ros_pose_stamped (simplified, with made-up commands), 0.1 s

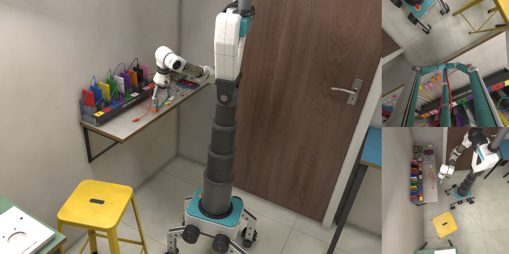R 386 -78 920, 16 -3 -99, 94 32 14, 0, tips 0 -5 201, 4 3 200, -8 6 201. Base. Camera -278 1326 1737, 27 -81 -52, -94 -34 4
pose: {position: {x: 0.3864, y: -0.0783, z: 0.9199}, orientation: {x: 0.583, y: 0.809, z: 0.033, w: 0.073}}
gripper: {position: 0.0001}
thumb: {thumb_x: 0.0000, thumb_y: -0.0046, thumb_z: 0.2014}
index: {index_x: 0.0040, index_y: 0.0033, index_z: 0.2004}
middle: {middle_x: -0.0076, middle_y: 0.0058, middle_z: 0.2007}
base: {forward: 0.0000, left: 0.0000, turn_left: 0.000}

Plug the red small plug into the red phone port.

pose: {position: {x: 0.3907, y: -0.0735, z: 0.9354}, orientation: {x: 0.584, y: 0.809, z: 0.029, w: 0.062}}
gripper: {position: 0.0012}
thumb: {thumb_x: 0.0000, thumb_y: 0.0074, thumb_z: 0.1973}
index: {index_x: -0.0061, index_y: -0.0038, index_z: 0.1962}
middle: {middle_x: 0.0044, middle_y: -0.0031, middle_z: 0.1957}
base: {forward: 0.0000, left: -0.0001, turn_left: 0.000}
